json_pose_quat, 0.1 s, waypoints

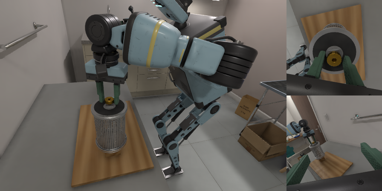R 372 -272 423, 65 76 -7, 75 -65 -9, 110. L 541 351 268, -1 -1 -100, 90 -43 0, 39. Base. Camera 570 761 533, -28 -81 -52, -95 29 7
{"right": {"position": [0.372, -0.272, 0.423], "rotation": [0.314, -0.678, -0.276, -0.605], "gripper": 0.110}, "left": {"position": [0.541, 0.351, 0.268], "rotation": [0.001, 0.846, 0.533, -0.004], "gripper": 0.039}, "base": [0.000, 0.000, 0.000]}

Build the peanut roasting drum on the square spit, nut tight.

{"right": {"position": [0.372, -0.272, 0.422]}, "left": {"rotation": [0.002, 0.620, 0.785, -0.003]}, "base": [0.000, 0.001, 0.000]}
